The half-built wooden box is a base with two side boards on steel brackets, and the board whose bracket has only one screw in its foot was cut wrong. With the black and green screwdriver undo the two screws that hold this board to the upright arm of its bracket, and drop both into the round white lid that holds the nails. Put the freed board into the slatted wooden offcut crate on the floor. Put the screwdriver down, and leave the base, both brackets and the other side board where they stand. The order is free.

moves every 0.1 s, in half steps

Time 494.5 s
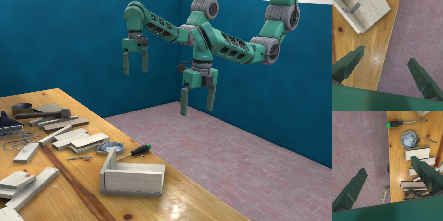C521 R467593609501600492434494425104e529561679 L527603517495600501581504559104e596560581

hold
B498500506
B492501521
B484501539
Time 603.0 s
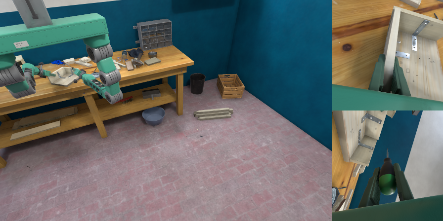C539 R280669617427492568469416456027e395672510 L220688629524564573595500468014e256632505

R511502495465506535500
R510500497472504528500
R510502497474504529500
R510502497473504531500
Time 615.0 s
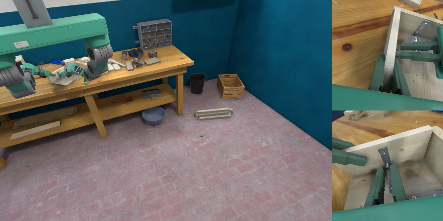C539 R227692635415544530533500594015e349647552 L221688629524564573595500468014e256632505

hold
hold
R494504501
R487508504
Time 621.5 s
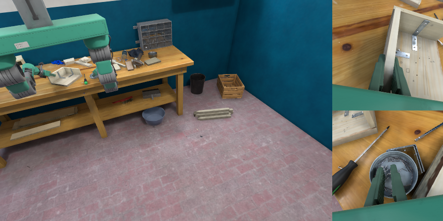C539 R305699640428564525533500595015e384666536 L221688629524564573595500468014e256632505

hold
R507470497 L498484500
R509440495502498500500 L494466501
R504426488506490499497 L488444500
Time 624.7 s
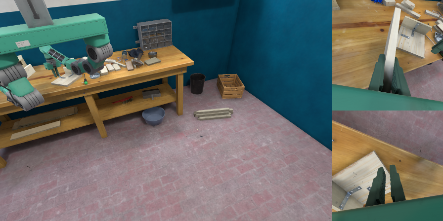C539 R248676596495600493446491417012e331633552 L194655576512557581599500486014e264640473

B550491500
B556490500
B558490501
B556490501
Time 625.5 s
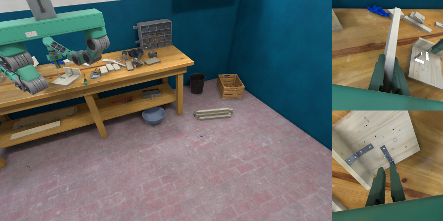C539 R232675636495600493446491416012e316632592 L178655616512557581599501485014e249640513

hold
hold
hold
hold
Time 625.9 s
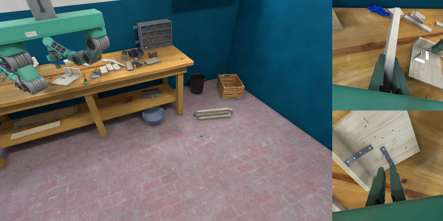C539 R233676635495600493446491416012e315632593 L179655615512557581599500486014e249640513

hold
hold
hold
R500532500500504500500
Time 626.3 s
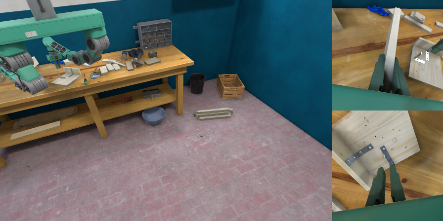C539 R232676635495600493446491417012e315632593 L178655615512557581599501486014e249640514

R502562502500508500500
R504576503500508500500
R502564502500506500500
R500556502
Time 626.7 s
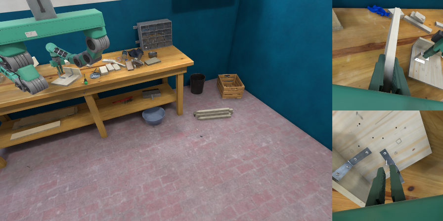C539 R233690635496600492441491419012e317636592 L178655615512557581599500486014e249640514

R498546502
R498528500
hold
R500500500
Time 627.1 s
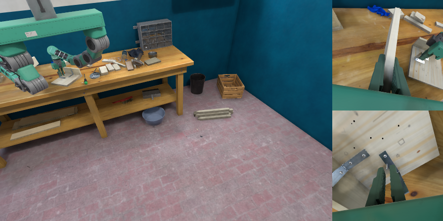C539 R233695635495600493441491419012e317638592 L178655615512557581599501486014e249640514

hold
hold
R498510502500512500500
R495520503500524500500
R497522504500522500500
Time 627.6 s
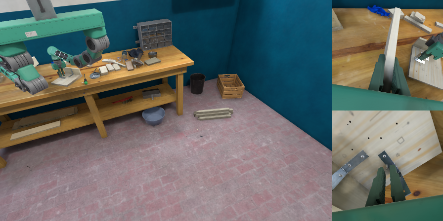C539 R232697636495600493435491424012e317638592 L178655615512557581599501486014e249640514

R498516502502514500500
R500512502
R500512500
hold
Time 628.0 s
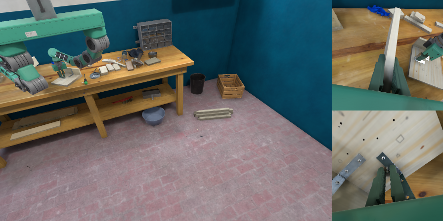C539 R232700636494600494431492429012e317638592 L178655615512557581599500486014e249640514

hold
hold
R500504500500500500495
hold
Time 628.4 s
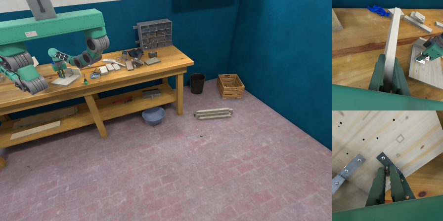C539 R232700636494600494431492429012e317639592 L178655615512557581599500486014e249640514

hold
hold
hold
R502502500500500500497
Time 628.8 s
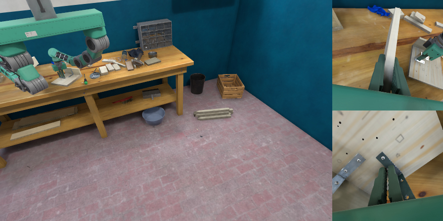C539 R232700636494600494431492429006e317639592 L178655615512557581599501486014e249640514

hold
hold
hold
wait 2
R500496500
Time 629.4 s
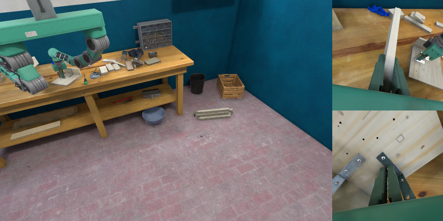C539 R232700636494600494431491429005e318639592 L178655615512557581599501486014e249640514

R500490500
R500482500
R500476500
R500470500
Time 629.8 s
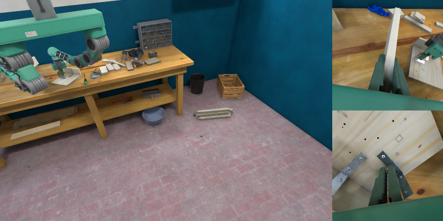C539 R232697636494600494431491429005e318638592 L178655615512557581599500486014e249640514

R500470500
R498480500
hold
R500500500
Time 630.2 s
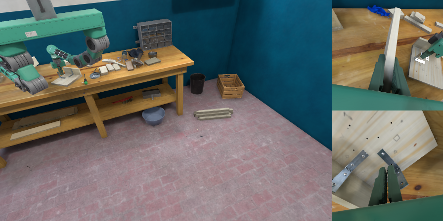C539 R232693636494600494431491429005e317637592 L178655615512557581599501486014e249640514

hold
hold
R504478499
R511448495
R525432495493514503500
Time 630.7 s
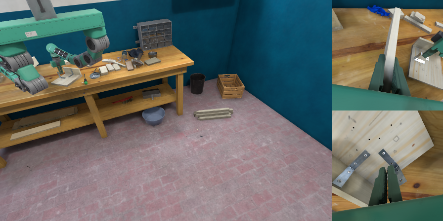C539 R233688635494600494431491429005e318637592 L178655615512557581599500485014e248640514

R545438496485534506500
R565454497479554509500
R577468497472570512500e574546494
R583480498468578514500e584554492
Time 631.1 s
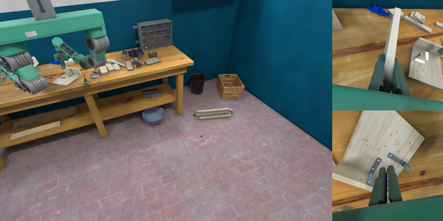C539 R245677635483597485411478459005e329644591 L178655615512557581599500485014e248640514

R583482500467582516500
R581486501467582516500
R582488504465582515500
R582492506465582515500
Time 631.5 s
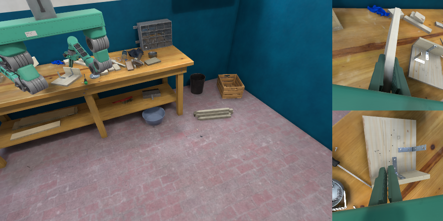C539 R262674636461590480408465520005e347654586 L178655615512557581599500485014e248640514

R582496508467582516500
R582504508467580516500
R582508508467580516500
R583512510467580516500
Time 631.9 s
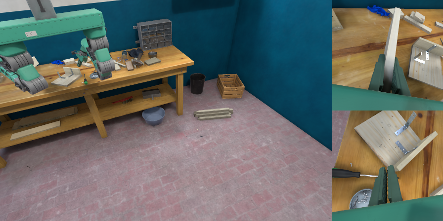C539 R279674638442580488441468575005e365660573 L178655615512557581599500485014e248640514

R585514512469580516500
R585518514469580516500e551516408
R585524514469580516500e542510407
R581532514470576514500e533504412
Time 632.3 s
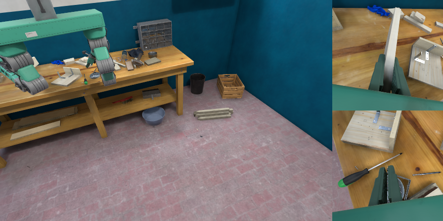C539 R297678641432573509497485599005e376664554 L178655615512557581599500485014e248641514

R575542515474568512500
R549558513482548510500
R515570508491524505500
R495556505
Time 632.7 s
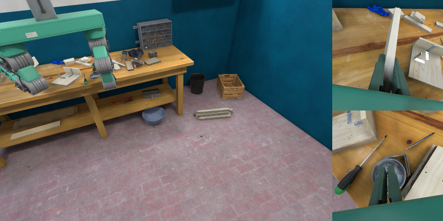C539 R308689644433570523533500595005e380663542 L179655615512557581599500486014e248641514

hold
hold
hold
R500502500
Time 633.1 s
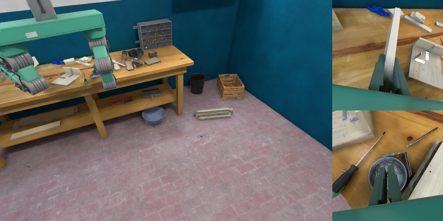C539 R307692644433570523533500594005e380664541 L178655615512557581599500486014e248641514

R500506500
R500518500
R500530500
R500534500
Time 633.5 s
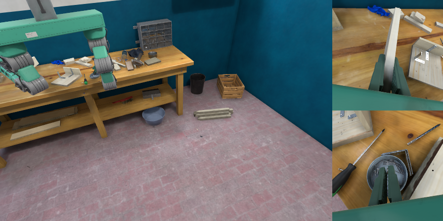C539 R307696644433571523533500594005e381664541 L178655615512557581599500486014e248641514

R500530502500500500509
R500518502
R500506500
hold
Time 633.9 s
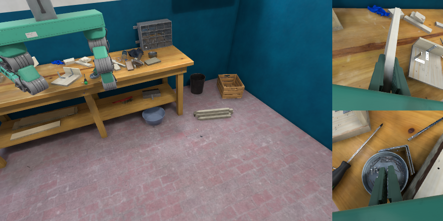C539 R307700644433571523533500594006e381664541 L178655615512557581599501486014e248641514

hold
hold
hold
hold
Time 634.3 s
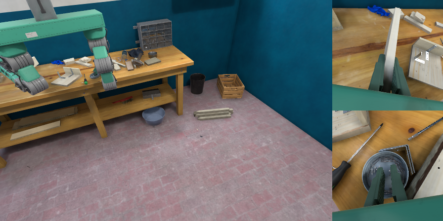C539 R307700644433571523533500594015e381664541 L178655615512557581599501486014e248641514

R504470499 L530498474
R508440497 L562496448
R512424498500498500500 L580496433
R510428503500496500500 L582496435
